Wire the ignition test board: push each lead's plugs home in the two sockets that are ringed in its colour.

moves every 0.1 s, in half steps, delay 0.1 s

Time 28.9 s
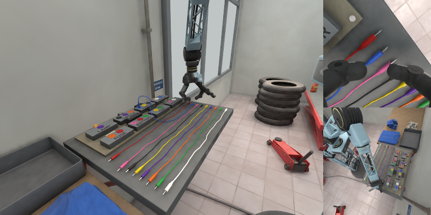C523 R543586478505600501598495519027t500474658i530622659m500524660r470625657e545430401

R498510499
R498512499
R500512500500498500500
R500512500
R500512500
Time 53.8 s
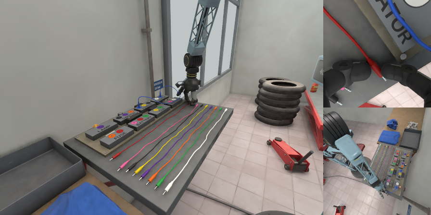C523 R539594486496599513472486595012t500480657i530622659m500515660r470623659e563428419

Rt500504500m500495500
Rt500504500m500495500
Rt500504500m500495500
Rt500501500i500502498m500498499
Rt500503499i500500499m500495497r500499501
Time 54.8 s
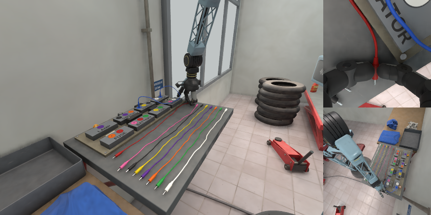C523 R539594486496599513472486595002t500484657i530614666m500510660r470614665e564428419

Ri500494504r500492505
Ri500493504r500492505
Ri500494504r500492505
hold
Ri500496502
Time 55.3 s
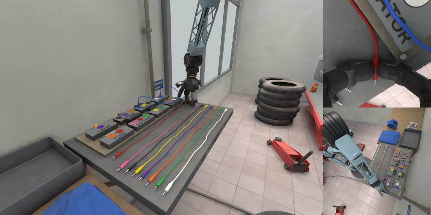C523 R539594486496599513472486595002t500484657i530605672m500510660r470603673e564428419

Ri500498501r500498501
hold
Ri500498501
hold
R498488499t500508496i500499500m500487492r500501499
R498466499t500511494m500482489r500500499
R491436495500504500500i500499500m500481488r500499500
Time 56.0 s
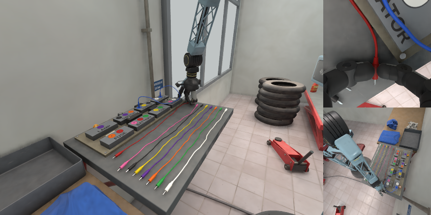C523 R539593486496599513472486595002t500484658i530600674m500510660r470600674e564428419

R485410487499508502500t500512493i500497501r500497501
R472394477498514503500i500496502r500496502
R460388468498520503500i500496502
R446392458495528504500
R432404445494536506500
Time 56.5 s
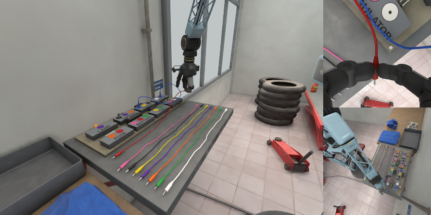C523 R532568481495599513484486598002t500485658i530597676m500509660r470596676e565413406

R421424437496544507500
R411448429497550510500
R405470423496554511500
R407482424498556512500
R407486424501556514500
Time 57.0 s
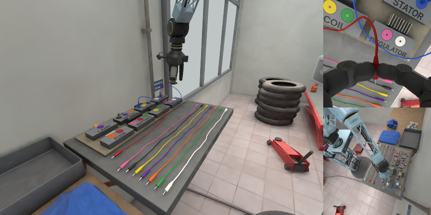C523 R511553463491599512527491596002t500485658i530596676m500510660r470595676e557404385

R407486424503554515500
R412488427509552521500
R419490431515548527500
R430490437518542529500
R439490445520536525500e485496418
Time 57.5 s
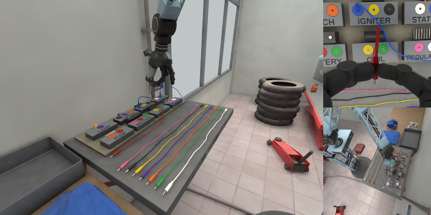C523 R488550445481595524568495573002t500485658i530596676m500510660r470595676e547403362

R444492452520532521500e478506416
R450496458520528518500e471518410
R455496461519526515500e464530401
R461498464518524513500e461542391
R463502468518522513500e456556383
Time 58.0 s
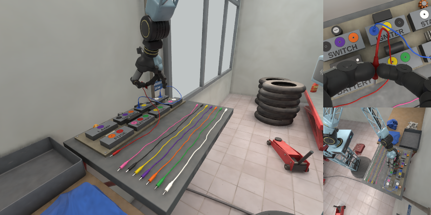C523 R475548434475586545586497552002t500485658i530596676m500510660r470595676e541406340

R466518471519520511500e450576382
R469530473519520511500e448594381
R472538477519520511500e451610380
R479550481518518508500e453618396
R486566488516516504500e457624414
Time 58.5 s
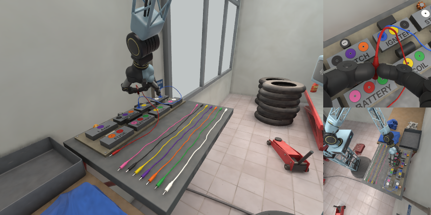C523 R467554427477575561594500535002t500485658i530596676m500510660r470595676e529425312

R494580494513512505500e462626430
R498584499511510504500e468624443
R503574499511508504500e476608457
R500560500508506502500e485590466
R502538501e491558479
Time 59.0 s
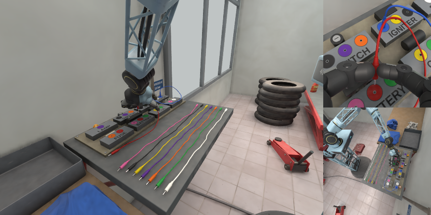C523 R465573426481568571597500526002t500485658i530596676m500509660r470595676e520455295

R502516501502500501500e497524494
R500502500502500501500e500500500
Re500500500
hold
hold
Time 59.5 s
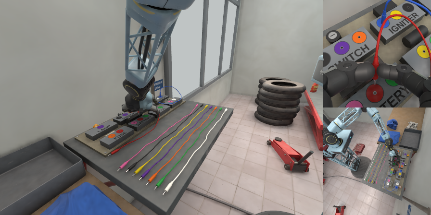C523 R465577426482567572597500524002t500485658i530596676m500510660r470595676e519462293

R501500498
R502510492
R504520484
R505522487
R504518493
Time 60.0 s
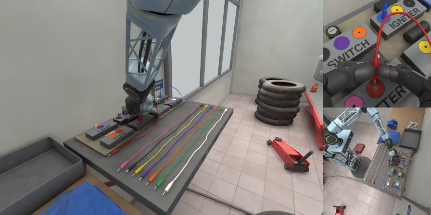C523 R466579424482567572597500525002t500485658i530596676m500510660r470595676e519464291

R501512498
R501508498
R502506497
R501504498
R500502496
